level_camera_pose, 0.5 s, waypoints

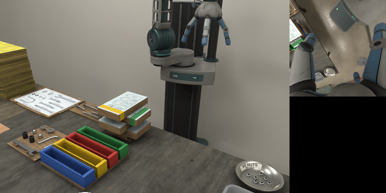R 265 236 1108, 0 100 0, 96 0 -26, 160, tips 0 -93 158, 124 0 138, 0 93 158, -124 0 138. Base. Camera 620, 0 41 91, 100 -1 0
R566559527500600500596500474160t500500500i500500500m500500500r500500500 B500500500

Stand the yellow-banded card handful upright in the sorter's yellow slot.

R566559526500600500596500474160 B617494444
